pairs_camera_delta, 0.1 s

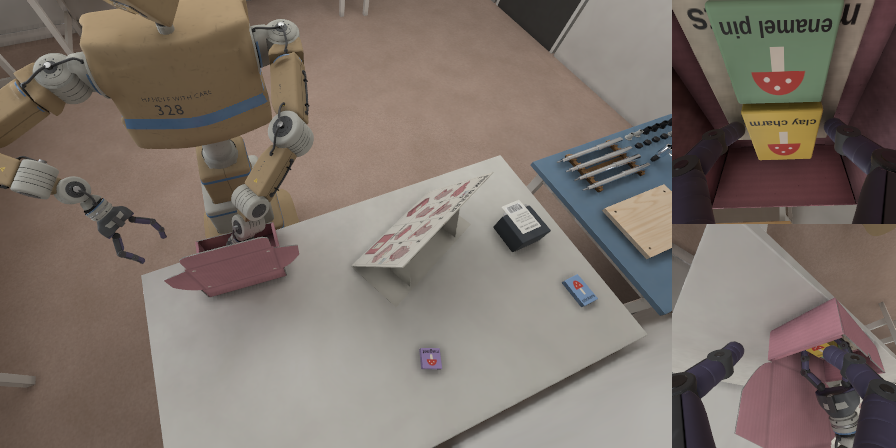R -537 66 958, 51 63 58, 46 -77 44, 72, tips 0 -45 146, 0 44 147. L -333 126 1051, -43 54 72, 30 84 -45, 72, tips 0 45 146, 0 -44 147. Base. Camera 1023, 2 -48 -88

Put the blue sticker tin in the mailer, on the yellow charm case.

R: grip=-1 thumb thumb_x=+0 thumb_y=+0 thumb_z=+0 index index_x=+0 index_y=+0 index_z=+0 | L: position x=+0 y=-2 z=-4 grip=-1 thumb thumb_x=+0 thumb_y=+0 thumb_z=+0 index index_x=+0 index_y=+0 index_z=+0 | base forward=+0 left=+0 turn_left=+0.0
